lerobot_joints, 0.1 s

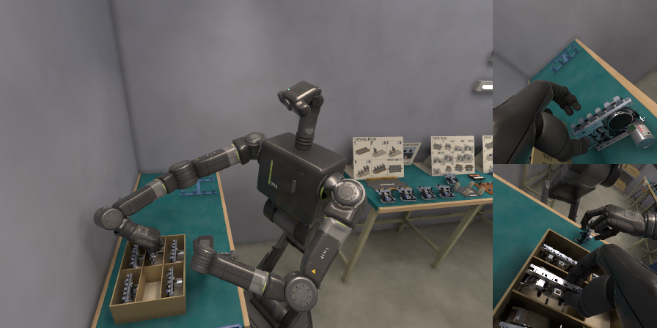R joints 74 18 -69 34 92 -115 -127, 509 -233 919, -7 -11 -99, -84 54 0, 9, tips 15 34 124, 24 57 126, 6 58 125, -10 43 56, -22 42 51. L joints 47 9 -60 81 91 -78 -68, 339 -106 879, -15 -22 -96, 53 81 -26, 42, tips 15 -18 124, 23 -76 125, 6 -76 125, -10 -40 66, -22 -39 59. Torso joints 345. Base. Camera 711 455 1686, -60 -63 -50, -75 66 8
{"right_j1.pos": 74.2, "right_j2.pos": 18.1, "right_j3.pos": -68.9, "right_j4.pos": 33.6, "right_j5.pos": 92.2, "right_j6.pos": -115.2, "right_j7.pos": -126.7, "right_grip.pos": 9, "right_thumb_x.pos": 14.7, "right_thumb_y.pos": 33.7, "right_thumb_z.pos": 124.1, "right_index_x.pos": 23.6, "right_index_y.pos": 56.8, "right_index_z.pos": 125.9, "right_middle_x.pos": 6.1, "right_middle_y.pos": 57.8, "right_middle_z.pos": 125.3, "right_ring_x.pos": -10.1, "right_ring_y.pos": 43.4, "right_ring_z.pos": 55.8, "right_little_x.pos": -21.8, "right_little_y.pos": 41.5, "right_little_z.pos": 51.1, "left_j1.pos": 46.7, "left_j2.pos": 8.9, "left_j3.pos": -60.0, "left_j4.pos": 81.2, "left_j5.pos": 91.3, "left_j6.pos": -78.0, "left_j7.pos": -68.1, "left_grip.pos": 44, "left_thumb_x.pos": 15.0, "left_thumb_y.pos": -18.3, "left_thumb_z.pos": 124.3, "left_index_x.pos": 23.4, "left_index_y.pos": -75.5, "left_index_z.pos": 125.2, "left_middle_x.pos": 6.4, "left_middle_y.pos": -75.8, "left_middle_z.pos": 124.9, "left_ring_x.pos": -9.7, "left_ring_y.pos": -40.4, "left_ring_z.pos": 65.6, "left_little_x.pos": -21.6, "left_little_y.pos": -39.1, "left_little_z.pos": 59.3, "t1.pos": 344.8, "forward.pos": 0.0, "left.pos": 0.0, "turn_left.pos": 0.0}

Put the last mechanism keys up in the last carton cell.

{"right_j1.pos": 73.8, "right_j2.pos": 18.0, "right_j3.pos": -69.0, "right_j4.pos": 33.3, "right_j5.pos": 92.0, "right_j6.pos": -114.9, "right_j7.pos": -126.7, "right_grip.pos": 0, "right_thumb_x.pos": 17.2, "right_thumb_y.pos": 56.7, "right_thumb_z.pos": 115.2, "right_index_x.pos": 21.1, "right_index_y.pos": 43.9, "right_index_z.pos": 121.0, "right_middle_x.pos": 5.4, "right_middle_y.pos": 46.9, "right_middle_z.pos": 120.1, "right_ring_x.pos": -10.4, "right_ring_y.pos": 42.8, "right_ring_z.pos": 56.0, "right_little_x.pos": -21.4, "right_little_y.pos": 41.5, "right_little_z.pos": 51.1, "left_j1.pos": 46.6, "left_j2.pos": 8.9, "left_j3.pos": -60.1, "left_j4.pos": 81.3, "left_j5.pos": 91.2, "left_j6.pos": -77.8, "left_j7.pos": -68.2, "left_grip.pos": 41, "left_thumb_x.pos": 15.0, "left_thumb_y.pos": -21.8, "left_thumb_z.pos": 124.3, "left_index_x.pos": 23.4, "left_index_y.pos": -73.5, "left_index_z.pos": 125.1, "left_middle_x.pos": 6.4, "left_middle_y.pos": -73.8, "left_middle_z.pos": 124.9, "left_ring_x.pos": -9.7, "left_ring_y.pos": -40.5, "left_ring_z.pos": 65.5, "left_little_x.pos": -21.2, "left_little_y.pos": -39.0, "left_little_z.pos": 58.8, "t1.pos": 344.8, "forward.pos": 0.0, "left.pos": 0.0, "turn_left.pos": 0.0}
